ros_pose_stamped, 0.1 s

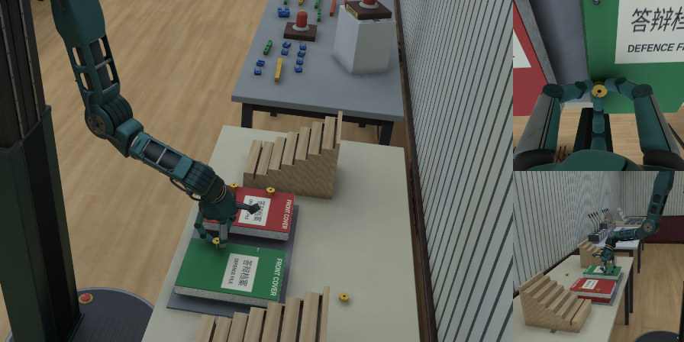R 422 -44 817, 0 0 -100, -52 -85 0, 21, tips 0 -18 151, 17 10 152, -16 9 151. Base. Camera 656 -1265 1900, -10 82 -57, 99 16 6
pose: {position: {x: 0.4218, y: -0.0441, z: 0.8174}, orientation: {x: -0.963, y: 0.270, z: 0.002, w: 0.002}}
gripper: {position: 0.0205}
thumb: {thumb_x: 0.0000, thumb_y: -0.0178, thumb_z: 0.1509}
index: {index_x: 0.0171, index_y: 0.0099, index_z: 0.1521}
middle: {middle_x: -0.0157, middle_y: 0.0091, middle_z: 0.1513}
base: {forward: 0.0000, left: 0.0000, turn_left: 0.000}

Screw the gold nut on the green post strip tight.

pose: {position: {x: 0.4217, y: -0.0453, z: 0.8171}, orientation: {x: -0.962, y: 0.271, z: 0.003, w: 0.001}}
gripper: {position: 0.0245}
thumb: {thumb_x: 0.0000, thumb_y: -0.0229, thumb_z: 0.1525}
index: {index_x: 0.0168, index_y: 0.0094, index_z: 0.1516}
middle: {middle_x: -0.0183, middle_y: 0.0104, middle_z: 0.1521}
base: {forward: 0.0002, left: 0.0000, turn_left: 0.000}
